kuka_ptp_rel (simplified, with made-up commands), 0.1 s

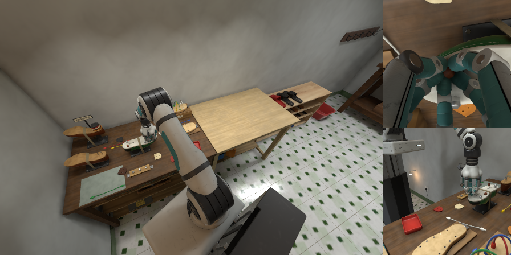R joints 8 58 80 0 42 -16, 677 -83 129, 0 0 -100, 99 13 0, 10, tips 0 -13 145, 15 -5 145, 5 13 146, -10 6 146, -10 -5 145. Torso joints 834. Base. Camera 2 132 978, 49 -45 -75, -68 -74 0

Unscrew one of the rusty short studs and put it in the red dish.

PTP_REL {A1 -0.04, A2 -0.35, A3 0.70, A4 -0.19, A5 -0.73, A6 -11.08}
GRIP(0.0)
SET_ring({ring_x -0.3, ring_y -0.9, ring_z 0.1})
